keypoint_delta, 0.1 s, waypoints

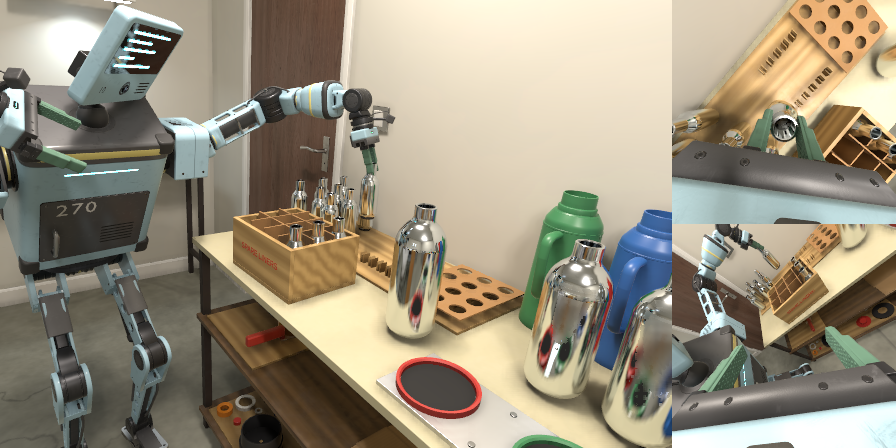R -466 150 803, 58 48 66, 43 50 -75, 110. L 132 256 1329, 30 94 -14, -41 -1 -91, 31. Base. Camera 542, 2 32 95, 100 -8 0

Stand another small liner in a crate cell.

R500501500500500501500499500 L480485479496499504494500479 B500500500
